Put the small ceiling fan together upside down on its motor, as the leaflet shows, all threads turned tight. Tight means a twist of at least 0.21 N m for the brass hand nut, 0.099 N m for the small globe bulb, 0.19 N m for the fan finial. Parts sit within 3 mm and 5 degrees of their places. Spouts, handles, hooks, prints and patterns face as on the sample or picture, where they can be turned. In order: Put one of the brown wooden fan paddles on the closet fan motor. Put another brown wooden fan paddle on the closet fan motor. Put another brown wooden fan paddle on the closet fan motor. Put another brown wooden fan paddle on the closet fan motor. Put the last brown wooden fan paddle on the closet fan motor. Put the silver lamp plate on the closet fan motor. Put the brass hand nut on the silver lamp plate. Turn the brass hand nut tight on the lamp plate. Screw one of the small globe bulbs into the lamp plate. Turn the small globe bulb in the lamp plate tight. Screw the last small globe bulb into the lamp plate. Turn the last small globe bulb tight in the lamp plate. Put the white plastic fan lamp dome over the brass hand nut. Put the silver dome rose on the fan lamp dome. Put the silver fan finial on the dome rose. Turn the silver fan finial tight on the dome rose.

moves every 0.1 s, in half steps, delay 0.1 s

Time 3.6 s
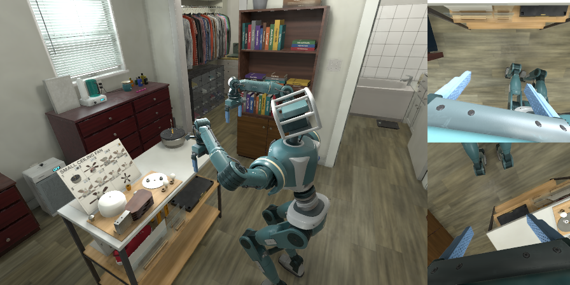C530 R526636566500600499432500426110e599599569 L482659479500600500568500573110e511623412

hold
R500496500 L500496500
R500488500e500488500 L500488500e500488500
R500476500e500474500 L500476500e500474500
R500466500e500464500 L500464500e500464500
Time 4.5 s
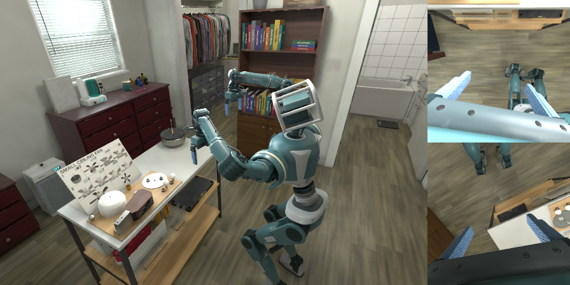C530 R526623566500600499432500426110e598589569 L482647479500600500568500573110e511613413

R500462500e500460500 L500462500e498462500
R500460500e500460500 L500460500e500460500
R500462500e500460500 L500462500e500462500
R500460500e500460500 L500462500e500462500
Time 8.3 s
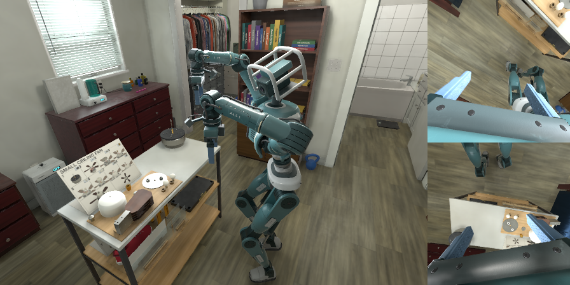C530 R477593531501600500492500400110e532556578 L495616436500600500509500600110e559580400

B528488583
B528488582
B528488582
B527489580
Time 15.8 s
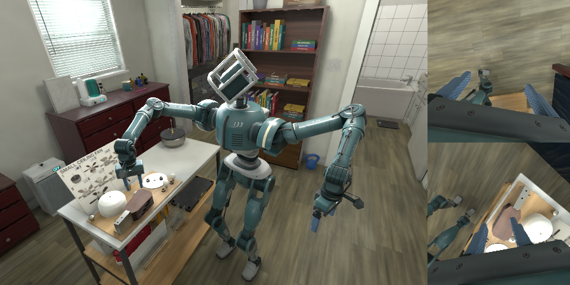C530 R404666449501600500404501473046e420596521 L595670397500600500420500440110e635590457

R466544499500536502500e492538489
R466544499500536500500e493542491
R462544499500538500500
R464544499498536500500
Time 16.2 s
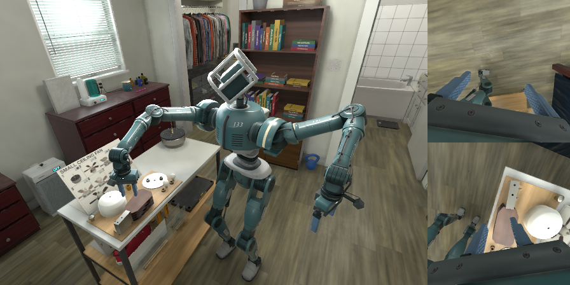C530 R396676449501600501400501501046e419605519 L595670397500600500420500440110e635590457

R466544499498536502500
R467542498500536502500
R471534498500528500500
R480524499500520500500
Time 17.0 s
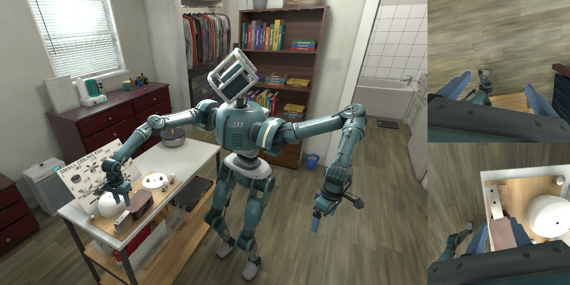C530 R386688448500600500406500535046e420616513 L595670397500600500420500440110e635590457

R502536498
R503554496
R501564496
R502558498
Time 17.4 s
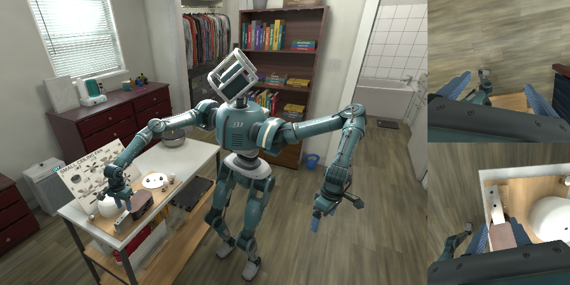C530 R386697448500600500406500535046e421621511 L595670397500600500420500440110e635590457

R500542500
R500522500
hold
hold
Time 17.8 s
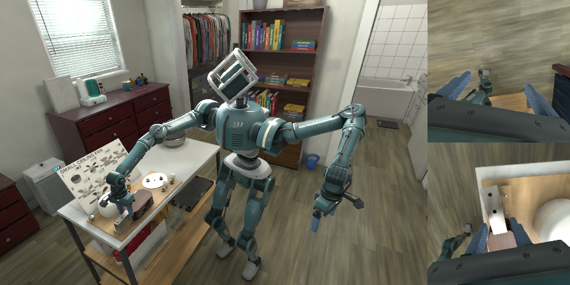C530 R386705447500600500406500535046e423627509 L595670397500600500420500440110e635590457

hold
R500500500500500500460
R500500500500500500460
R500500500500500500460
R500500500500500500464
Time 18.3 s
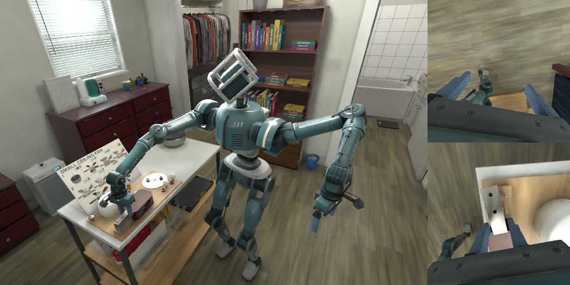C530 R386705447500600500406500535032e423627509 L595670397500600500420500440110e635590457

hold
hold
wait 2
R500480500
R501458504
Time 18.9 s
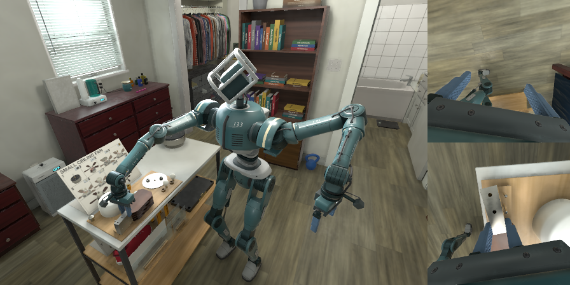C530 R386705447500600500406500535026e423627509 L595670397500600500420500440110e635590457

R501436522500498500500
R500428544500494500500
R500444575500490500500e452442595
R501470601500488498500e454452611
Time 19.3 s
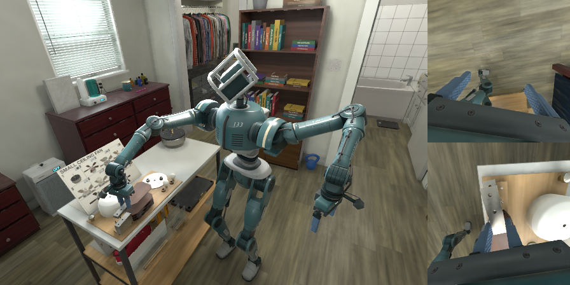C530 R387693452500600500405499532026e417616517 L595670397500600500420500440110e635590457

R503482611500488498500e464462620
R505486612500486500500e470488621
R505486612500486500500
R503486613502486498500
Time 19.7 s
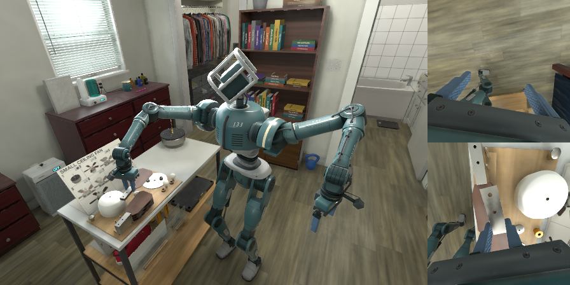C530 R387688476500600500403500523026e409609544 L595670397500600500420500440110e635590457

R503486613502486498500
R503486613502486500500e508520616
R503486613500486500500e518524617
R501488613500486500500
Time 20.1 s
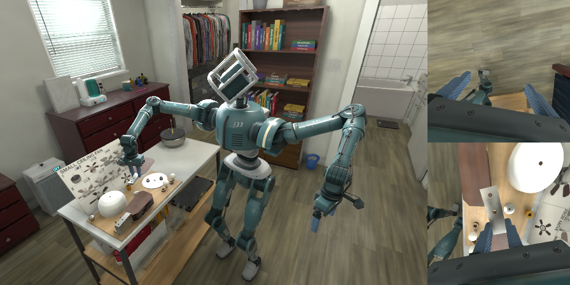C530 R388684500500600500401500512026e409610570 L595670397500600500420500440110e635590457

R503486613502486500500
R503486615502486500500
R503486615502486498500
R503486613502486498500
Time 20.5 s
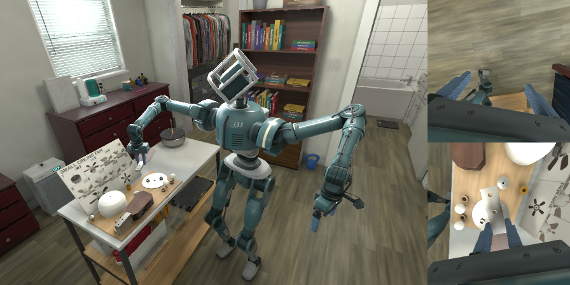C530 R389682525499600499400499501026e417616595 L595670397500600500420500440110e635590457

R503486613502486500500
R503486613502486500500
R503486613502488498500
R503488615502488498500e569554549
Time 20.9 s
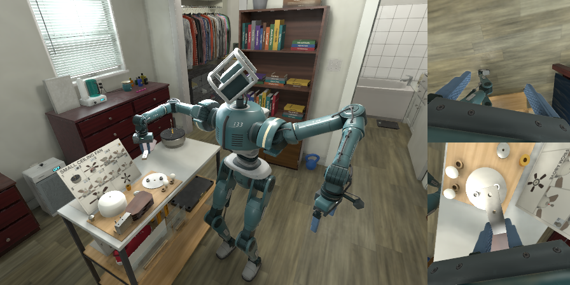C530 R390679550499600499400499490026e431628613 L595670397500600500420500440110e635590457

R504488617502486500500e568546541
R503486615502486500500e566516540
R503486615502486498500e562484538
R503484615502486498500e559474534 L500500500
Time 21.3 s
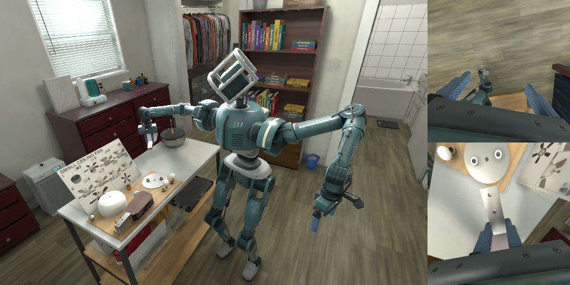C530 R390676574500600500402499480026e446637623 L595670397500600500420500440110e635590457

R503484615500486500500e554464529
R503484615500486500500e554468525
R503486613502486500500e545470518
R503486611502486500500e540470515
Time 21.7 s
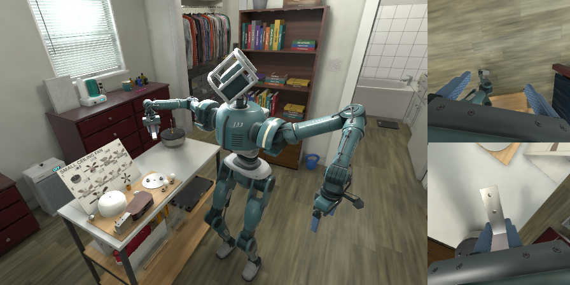C530 R391673600500600499405500469026e459630630 L595670397500600500420500440110e635590457

R505486610500486500500
R505484610500486500500
R505486612502486500500
R505488612502486500500e504494501
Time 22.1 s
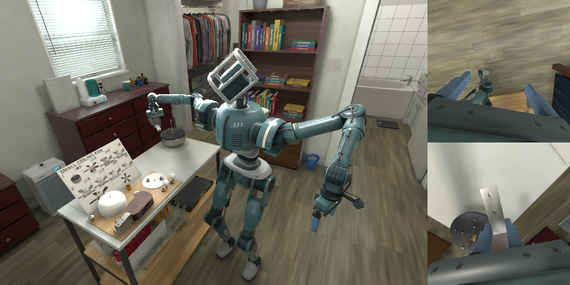C530 R392670624500600499409500459026e466625632 L595670397500600500420500440110e635590457

R503486613500486500500e494494499
R505486610500486498500e481490494
R505486608502486498500e471488494
R503494609502486500500
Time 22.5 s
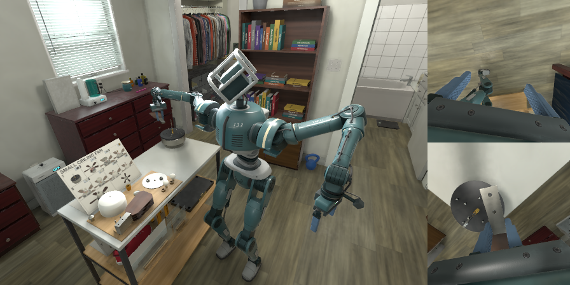C530 R393667649500600499413500450026e464623632 L595670397500600500420500440110e635590457

R502514601502486500500
R502538587502488500500
R502568560502492500500
R501590534500494500500
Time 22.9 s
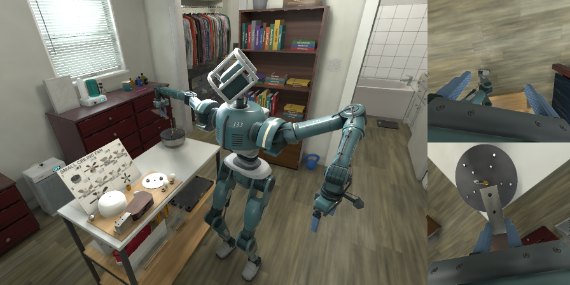C530 R393670672500600500419500442026e454622628 L595670397500600500420500440110e635590457

R498584516
R497562504
R498532498502500500500
R500508498
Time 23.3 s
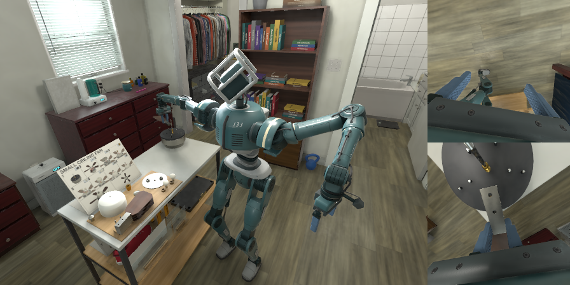C530 R393688677500600500420500440026e447628625 L595670397500600500420500440110e635590457

hold
hold
R500512500
R502524500
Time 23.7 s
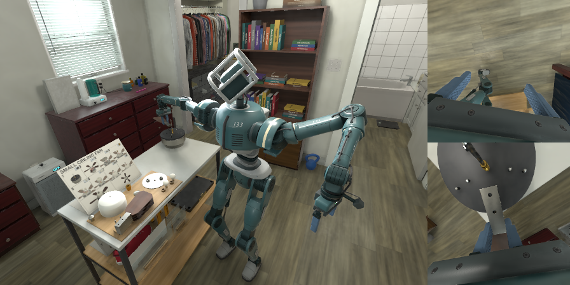C530 R393689676500600500420500440026e448629625 L595670397500600500420500440110e635590457

R502528498
R502524498
R500514498
hold
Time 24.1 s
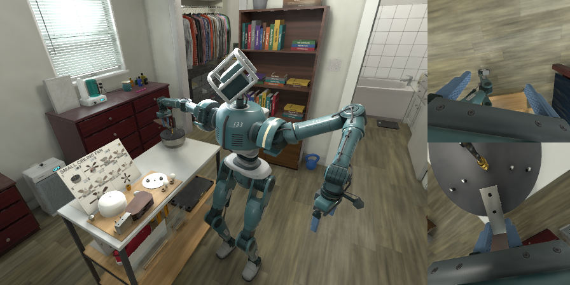C530 R393695676500600500420500440026e448632624 L595670397500600500420500440110e635590457

hold
hold
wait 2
R500502500
R500504500
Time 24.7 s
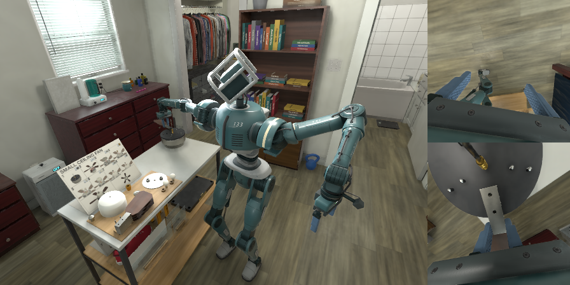C530 R393695676500600500420500440026e447632624 L595670397500600500420500440110e635590457

R500508500
R500510500
R500510500
R500508500
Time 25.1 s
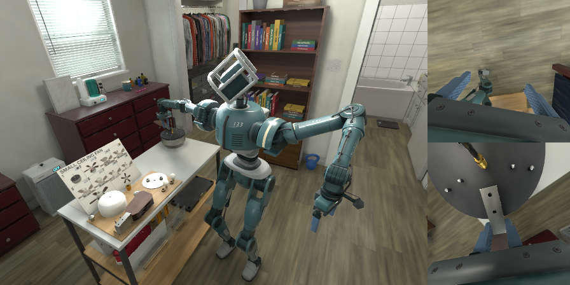C530 R393697676500600500420500440026e446633624 L595670397500600500420500440110e635590457

R500510500
R500510500
R500508500
hold
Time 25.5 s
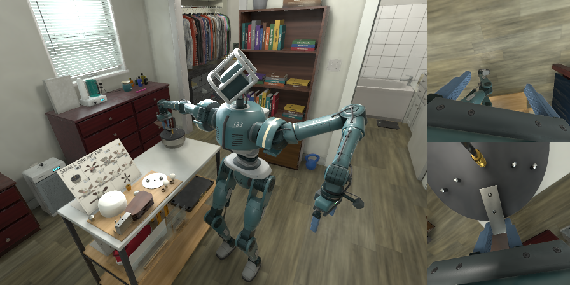C530 R393700676500600500420500440026e445634623 L595670397500600500420500440110e635590457

hold
R500500500
hold
hold
hold
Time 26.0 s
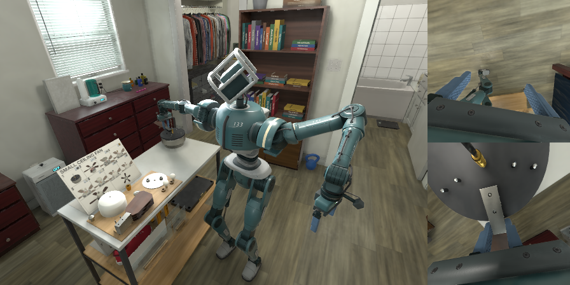C530 R393700676500600500420500440026e445634623 L595670397500600500420500440110e635590457

hold
R500500500500500500518
hold
hold
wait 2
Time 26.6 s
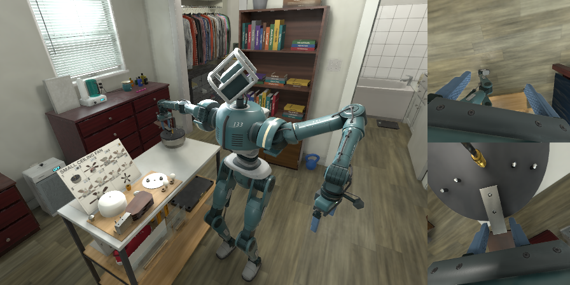C530 R393700676500600500420500440044e445634623 L595670397500600500420500440110e635590457

hold
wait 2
R500480500
R500452500
R502422500
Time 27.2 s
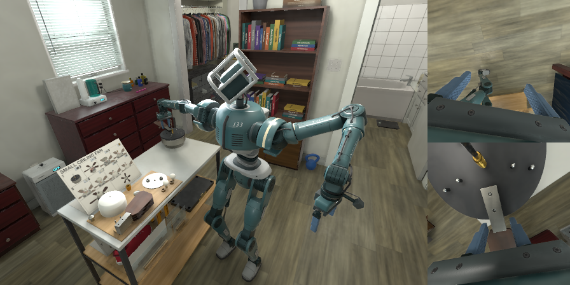C530 R393696676500600500420500440044e446633623 L595670397500600500420500440110e635590457

R502402500
R500394500
R500396500
R498416498
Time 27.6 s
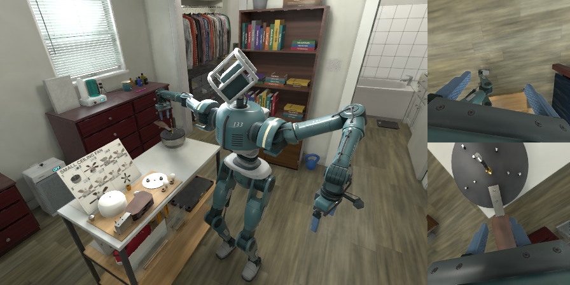C530 R394675676500600500420500440044e450623626 L595670397500600500420500440110e635590457

R498438498
R500468500
hold
hold
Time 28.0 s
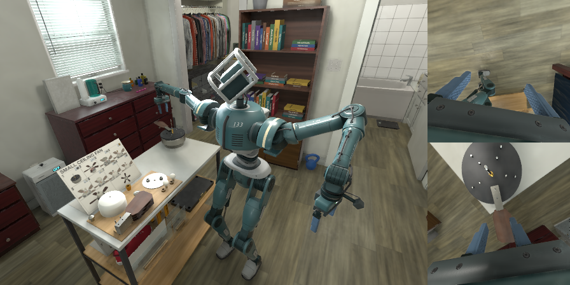C530 R393664676500600500420500439044e448616625 L595670397500600500420500440110e635590457

hold
hold
B503501496
B510504483
B520509466
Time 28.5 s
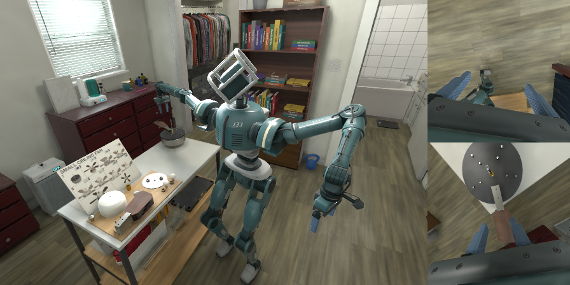C530 R395664677500600500420500440044e448616625 L593670396500600500420500441110e634590456

B530512450
B537514441
B539515437
B537515440
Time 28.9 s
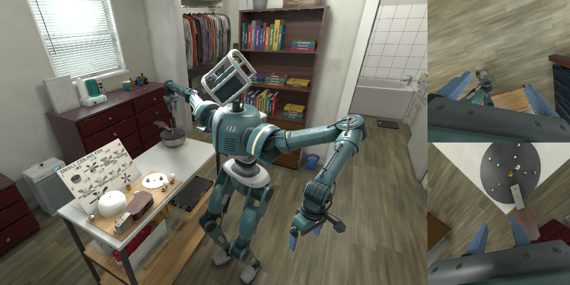C530 R414664683500600500411500454044e458616624 L566670375500600500411500454110e618590431

B531512449
B522509463
B512505479
hold
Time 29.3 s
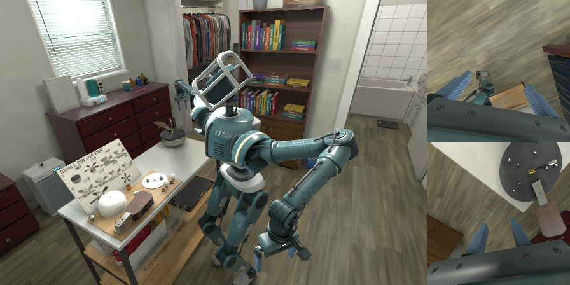C530 R432664686500600500406500466044e468616621 L539670359500600500406500467110e596590405

hold
hold
hold
hold
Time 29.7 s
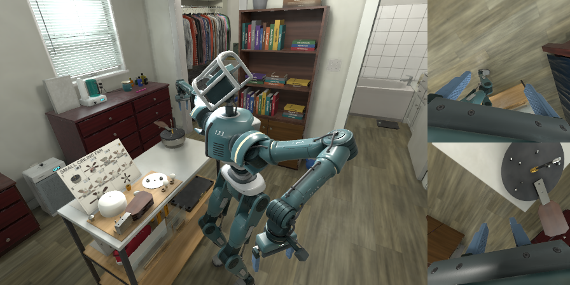C530 R433664687500600500406500467044e469616621 L539670359500600500406500467110e595590404

hold
hold
R494502478500502500500
R489506454500504500500
R488508433500506500500
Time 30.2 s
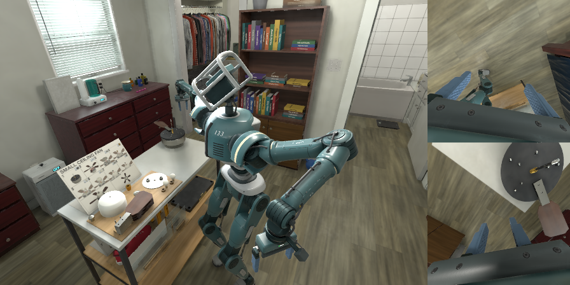C530 R432664685500600500406501467044e472616622 L539670359500600500406500467110e595590404

R484510417500508500500
R480514403500508500500
R479514395499508503500e554510496
R477514391499510503500e540512496
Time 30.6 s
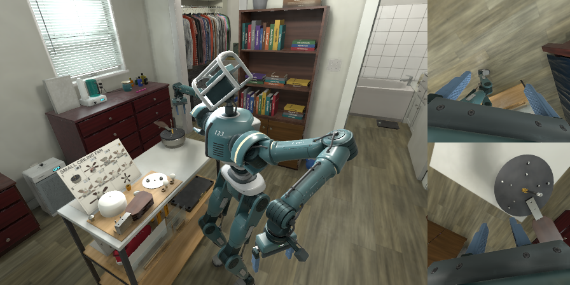C530 R429666667501600501404501472044e489617622 L539670359500600500406500467110e595590404

R477514391498510501500e531514496
R477514391498508501500
R478514393498508501500
R479514390498510501500
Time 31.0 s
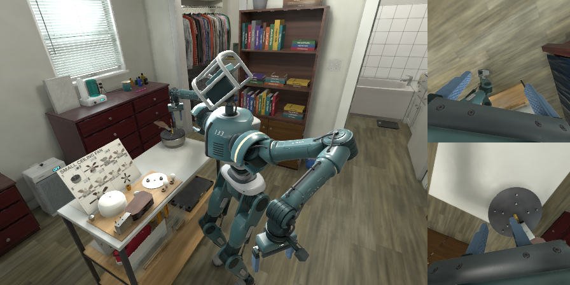C530 R424670643500600501402500479044e496620621 L539670359500600500406500467110e595589404

R477514391500510500500e492504502
R474514390500510500500e478510504
R474514390498508501500
R477514391498508501500
